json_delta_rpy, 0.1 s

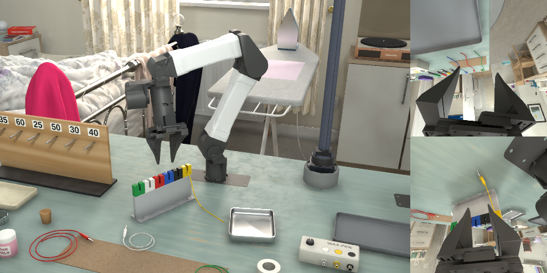R 167 -421 96, 36 23 -90, -61 79 -4, 38. L 305 305 107, 64 -6 -77, 36 90 23, 75. Camera 1220 -42 641, -89 -22 -39, -25 97 0

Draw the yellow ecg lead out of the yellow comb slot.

{"right": {"position": {"x": -3.4, "y": 1.3, "z": -11.9}, "rotation": {"roll": 1.2, "pitch": 0.2, "yaw": 3.8}, "grip": 0.47}}
